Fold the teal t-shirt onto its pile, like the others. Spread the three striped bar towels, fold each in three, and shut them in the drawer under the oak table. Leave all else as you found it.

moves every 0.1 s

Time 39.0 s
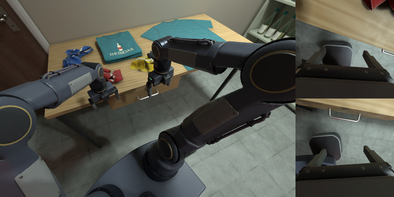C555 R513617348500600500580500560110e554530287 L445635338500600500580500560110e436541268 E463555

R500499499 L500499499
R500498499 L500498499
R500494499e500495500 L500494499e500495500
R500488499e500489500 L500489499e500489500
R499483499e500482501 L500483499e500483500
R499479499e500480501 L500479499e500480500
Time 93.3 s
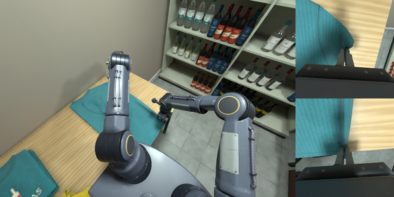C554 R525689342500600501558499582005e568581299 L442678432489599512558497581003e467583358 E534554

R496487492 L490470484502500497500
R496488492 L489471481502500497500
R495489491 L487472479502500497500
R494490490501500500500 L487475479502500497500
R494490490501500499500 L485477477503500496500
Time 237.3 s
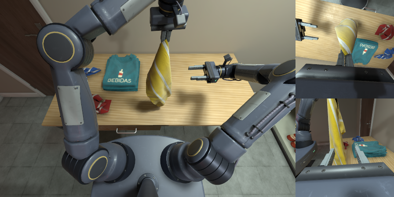C560 R554620359400507500500500600059e601562303 L514575355500600510400501491002e451545311 E500560

hold
hold
hold
hold
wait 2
L497500498501498501500
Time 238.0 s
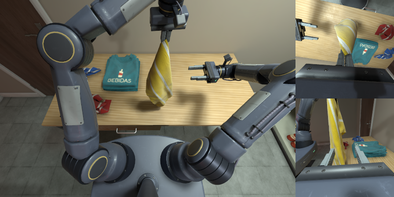C560 R554620359400507500500500600059e601562303 L514575355500600510400501491002e451545311 E500560

R499499498 L495500498502495502500
R498499497 L494500498503491504500
L493499498504488505500
R498499497 L492499498505486505500
R498499497 L491500498505485505500e505491489
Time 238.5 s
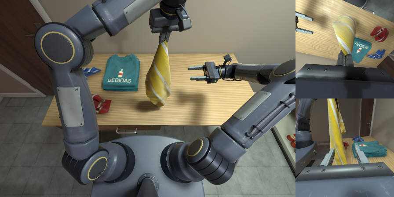C560 R554620359400507500500500600059e601561303 L512575354491599515403495474002e452543309 E500560

R498499497 L490500498505484506500
R498499497 L491499498506484506500
R498500497 L491499498506484506500e509496493
R498499497 L490499497505484506500e511494490
R498499497 L490499497505484506500e512494489
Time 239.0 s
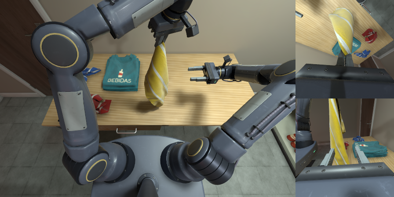C560 R554620358400507500500500600059e601561302 L508575354476595519416490447002e456539304 E500560

R498499497 L491499497506484506500e513495490
R498499497 L491500497506484506500e514496490
R498499497 L491500497505484506500e515496490
R498499497 L490499497505484506500e515497491
R498499497 L491499497505484506500e515498492
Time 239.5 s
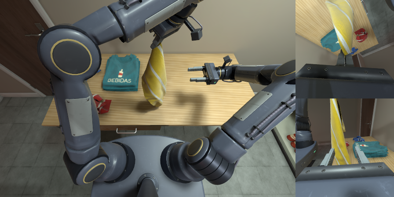C560 R553620357400507500500500600059e601560302 L504575353461590519435488425002e463537298 E500560

R498499497 L491499496506484506500e516499493
R498499497 L491499496506483506500e516500493
R497499497 L490499496505483506500e519500490
R497499497 L491499496505484506500e524500487
R498499497 L491499496505484507500e527501483
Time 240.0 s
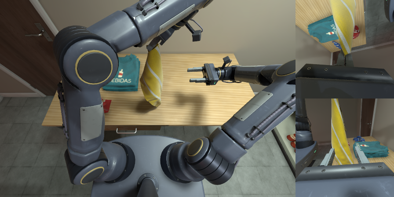C560 R552620356400507500500500600059e601560301 L499575352447583514461490409002e471536293 E500560

R499499497 L491499495506484506500e530503482
R498499497 L491499496506484506500e534506482
R497499497 L491499496505484506500e538511482
R498499497 L491499496505485506500e541515483
R498500497 L492499496505487505500e543520484
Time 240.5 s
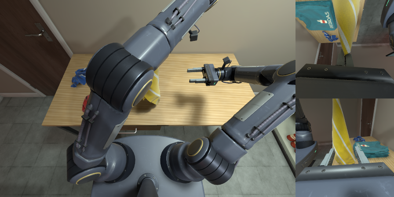C560 R552620355400507500500500600059e601559301 L496575350435576504488496401002e489540284 E500560

L492500497503489504500e545527487
R498499498 L494499497503492503500e546533490
L496497498503496502500e531525494
Le513512498
L497498499
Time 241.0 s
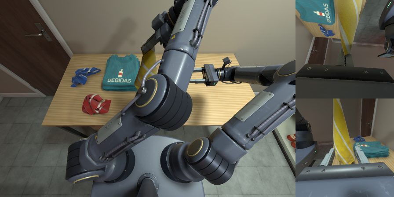C560 R552620355400507500500500600059e600559301 L494575349432573501499500400002e505551278 E500560

hold
hold
hold
hold
hold
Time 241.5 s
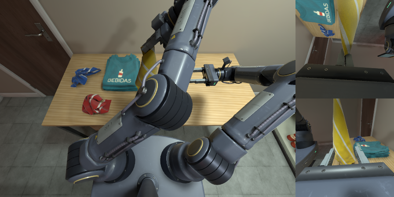C560 R552620355400507500500500600059e601559301 L494575350432573501499500400002e505551278 E500560

hold
hold
hold
hold
hold
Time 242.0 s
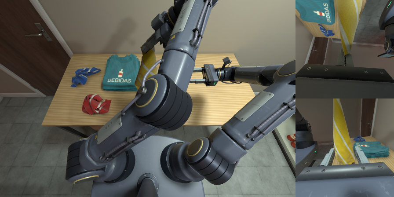C560 R552620355400507500500500600059e601559301 L494575350432573501499500400002e505551278 E500560

hold
hold
hold
hold
hold
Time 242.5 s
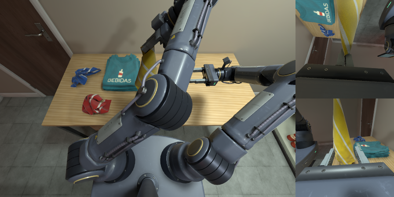C560 R552620355400507500500500600059e601559301 L494575350432573501499500400002e505551278 E500560

hold
hold
hold
hold
hold
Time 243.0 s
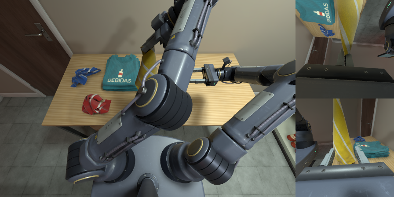C560 R552620355400507500500500600059e601559301 L494575350432573501499500400002e505551278 E500560

hold
hold
hold
hold
hold
hold
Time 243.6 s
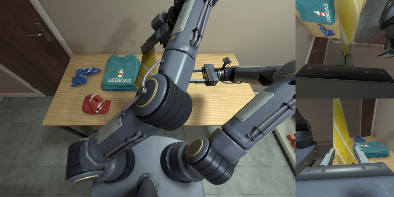C560 R552620355400507500500500600059e601559301 L494575350432573501499500400002e505551278 E500560

hold
hold
hold
hold
hold
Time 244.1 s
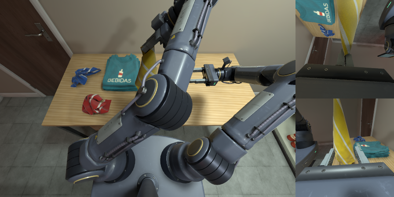C560 R552620355400507500500500600059e601559301 L494575350432573501499500400002e505551278 E500560

hold
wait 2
B500499500
B501494500
B503485500
B505474500
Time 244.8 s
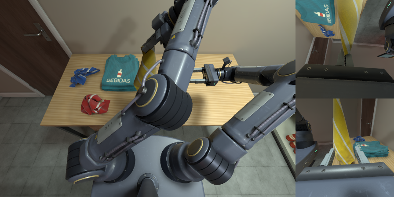C560 R552619355400507500500500600059e600559301 L494575350432573501499500400002e505551278 E500560

B506464499
B507454499
B509446499
B510440499
B511435499
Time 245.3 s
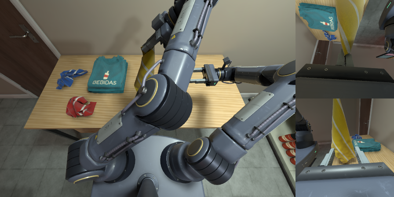C560 R552620355400507500500500600059e597559300 L494575350432573501499500400002e502551278 E500560

B512432499
B512429499
B512430499
B511431499
B511435499
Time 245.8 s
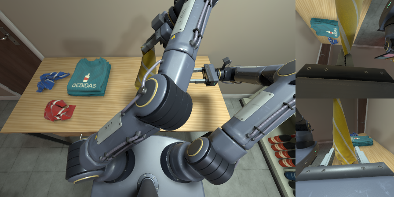C560 R551620355400507500500500600059e597559300 L494575350431573500499500400002e502551278 E500560

B510439499
B510446499
B508455499
B506463499
B504473500
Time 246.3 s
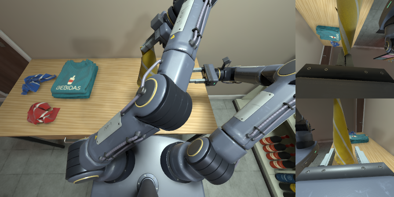C560 R551620355400507500500500600059e598559300 L493575349431573500500500400002e503550278 E500560

B503484500
hold
hold
hold
hold
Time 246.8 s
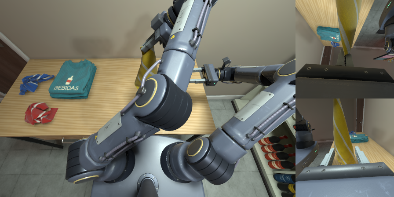C560 R551619355400507500500500600059e601559301 L494575350432573501499500400002e506550278 E500560

hold
hold
hold
hold
hold
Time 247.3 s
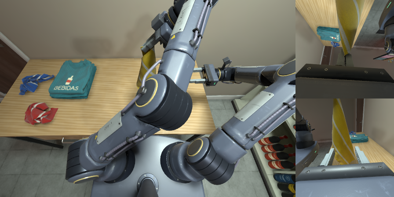C560 R552620355400507500500500600059e601559301 L494575350432573501499500400002e505551278 E500560

hold
hold
hold
hold
hold
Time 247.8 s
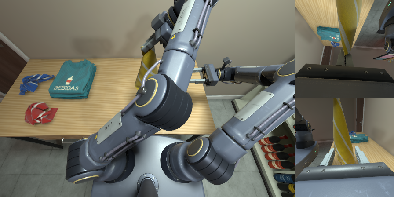C560 R552620355400507500500500600059e601559301 L494575350432573501499500400002e505551278 E500560

hold
hold
hold
hold
hold
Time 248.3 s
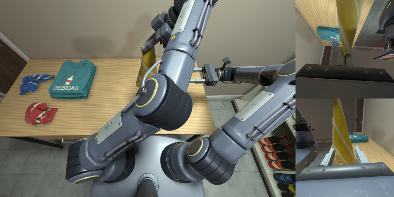C560 R552620355400507500500500600059e601559301 L494575350432573501499500400002e505551278 E500560

hold
hold
hold
hold
hold
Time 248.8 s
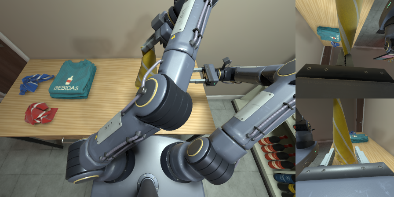C560 R552620355400507500500500600059e601559301 L494575350432573501499500400002e505551278 E500560

hold
hold
hold
hold
hold
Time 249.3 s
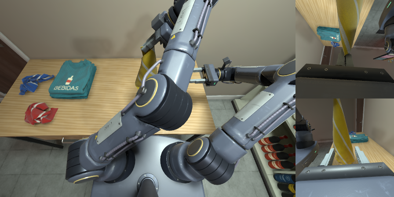C560 R552620355400507500500500600059e601559301 L494575350432573501499500400002e505551278 E500560

hold
hold
hold
hold
hold
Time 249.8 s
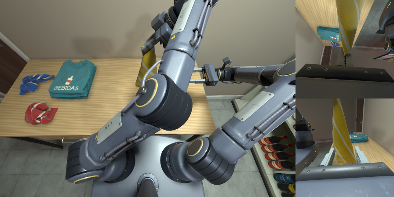C560 R552620355400507500500500600059e601559301 L494575350432573501499500400002e505551278 E500560

hold
hold
hold
hold
hold
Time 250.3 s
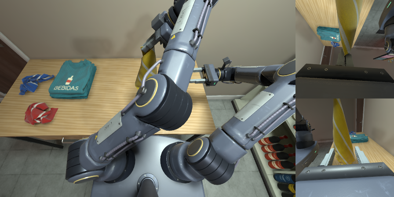C560 R552620355400507500500500600059e601559301 L494575350432573501499500400002e505551278 E500560

hold
hold
hold
hold
hold
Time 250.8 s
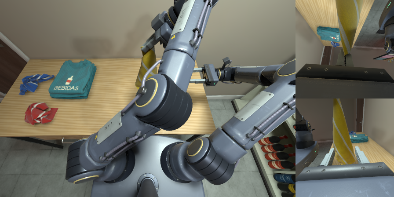C560 R552620355400507500500500600059e601559301 L494575350432573501499500400002e505551278 E500560

hold
hold
hold
hold
hold
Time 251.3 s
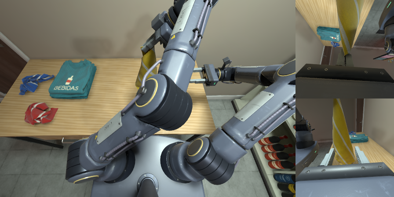C560 R552620355400507500500500600059e601559301 L494575350432573501499500400002e505551278 E500560

hold
hold
hold
hold
hold
hold
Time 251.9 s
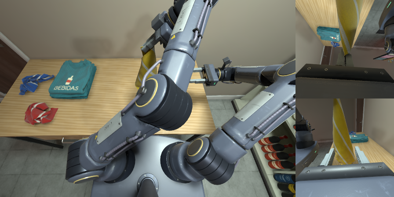C560 R552620355400507500500500600059e601559301 L494575350432573501499500400002e505551278 E500560

hold
hold
hold
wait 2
R499500498 L498500497499501498500
R498500497 L497500496498503496500
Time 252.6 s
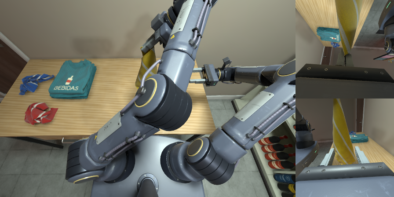C560 R552620354400507500500500600059e601559301 L494575349433574500498499400002e505550278 E500560

R497501495 L496500494497506494500
R496501494 L495500493495507492500
R496501493 L494501492494508490500
R495502494 L494502492494509489500
R495502494 L494502491494510489500
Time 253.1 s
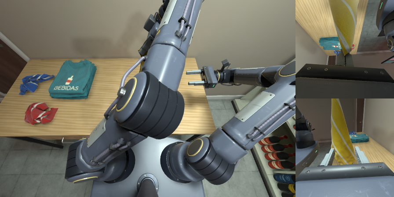C560 R550621352400507500500500600059e601558300 L492576346446584502483491402002e499543273 E500560

R495502493 L495502491493510489500
R495501493 L495501491493510489500
R494501493 L495501491493509490500
R494501493 L495502491493509489500
R494502494 L496502491493510489500e483490496
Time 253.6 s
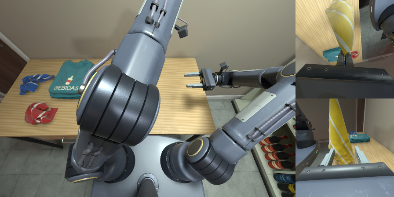C560 R548622349400507500500500600059e601557299 L490577342463593498465484408002e489535269 E500560

R493502494 L495501491493510489500
R493502494 L496501491494510489500
R493501494500499500500 L496502491494510489500
R493501494 L497502491493510489500
R492501494 L497502491493510489500
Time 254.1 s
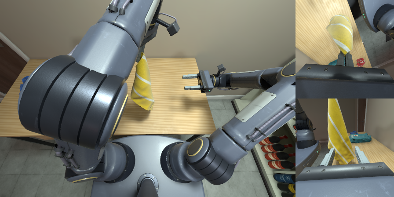C560 R545623347400507499499500600059e601557299 L489578338480598492445483418002e478530268 E500560

R492502495 L497501491493509489500
R492501495 L497501491493509489500
R492501495 L498501491493510489500
R492501495 L498501492493510489500
R492501495 L498501492493510489500
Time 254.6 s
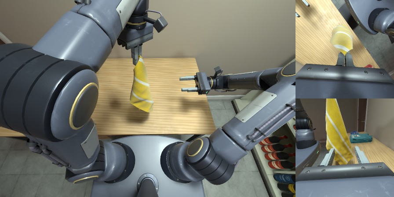C560 R541624344400507499499500600059e600557299 L488579334497598482429485431002e469527269 E500560

R492501495500498499500 L497502492493511491500e492499505
R491501495500497499500 L497502491493512493500
R491502495500496499500 L497502491493513495500
R490501495501496499500 L497501492493513495500
R490501495501496499500 L497502492493514494500
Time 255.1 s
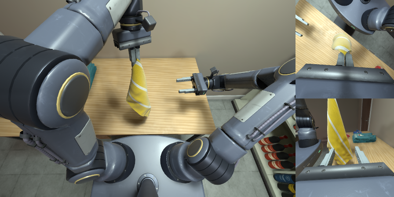C560 R537625343401508494494500600059e599557300 L487580331503595469414487450002e465527272 E500560

R489501494500496499500 L497502492493514494500
R489501494500496499500 L497503492493513494500
R489501495500496499500 L497503492493513494500
R489501495500496498500 L497503492493513494500
R489501494500496498500 L497503492492513495500
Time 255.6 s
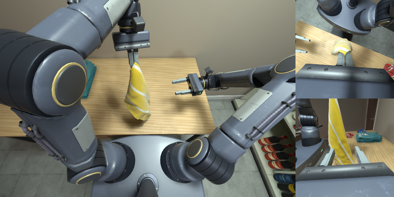C560 R532626340401511487486500599059e597557302 L486582327504590456404491473002e463528276 E500560

R488501494501496499500 L497504492492513495500e494502512
R489501495500497499500 L498504492493513494500e487502513
R489500496500497499500 L498503493494512495500e477502516
R490500496500497499500 L498502494495510496500e468504521
R492500496 L498502496496508496500e464506523
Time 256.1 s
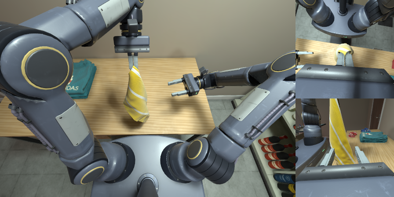C560 R527627338403512481481500598059e595557304 L486584324501584446400497494002e454529284 E500560

R494500497500498500500 L498501496496506496500e466508522
R496500498 L499500496498504497500e476506516
Le489503507
R499499498 L500499498
hold
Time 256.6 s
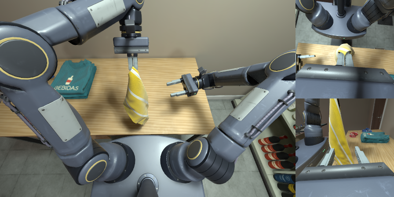C560 R526627338403512480480500598059e595557305 L486584324501583444400500499002e444531290 E500560

hold
hold
hold
hold
hold
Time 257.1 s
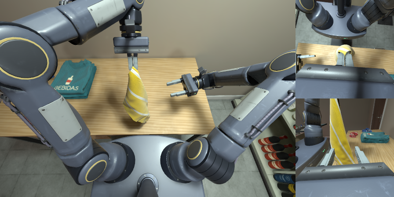C560 R526627338403512480480500598059e595557305 L486584324501583444400500499002e444531290 E500560

hold
hold
hold
hold
hold
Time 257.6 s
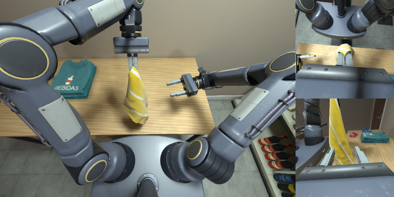C560 R526627338403512480480500598059e595557305 L486584324501583444400500499002e444531290 E500560

hold
hold
hold
hold
hold
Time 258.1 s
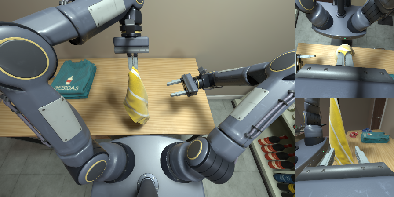C560 R526627338403512480480500598059e595557305 L486584324501583444400500499002e444531290 E500560

hold
R497499500500498500500
R494499502500495500497
R490499504500492500500
R488499506500490501500
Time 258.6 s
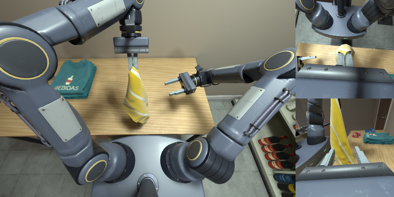C560 R523627339405512472472500596056e594558308 L486584324501583444400500499002e444531290 E500560

R486499507500488501496
R485498507500486501495
R484498507499485501500
R485498507499486501497
R485498508499486501500
